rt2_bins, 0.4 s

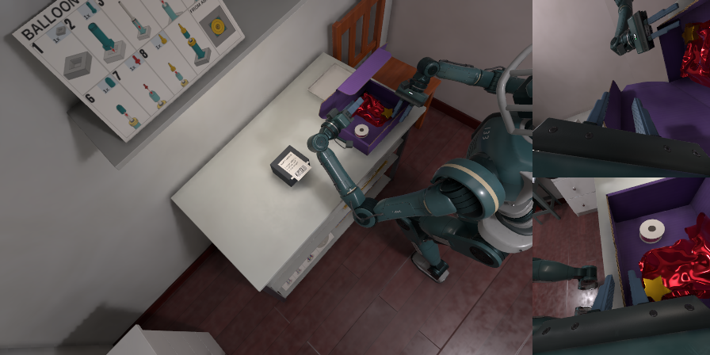R 435 14 61, -9 66 -75, 99 14 1, 26. L 507 184 246, 14 -99 1, 58 8 -81, 40. Base. Camera -14 743 1247, 45 -12 -88, -60 -78 -20

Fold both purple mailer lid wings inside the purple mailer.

0 133 107 150 128 128 128 184 123 160 131 130 137 128 162 128 128 128
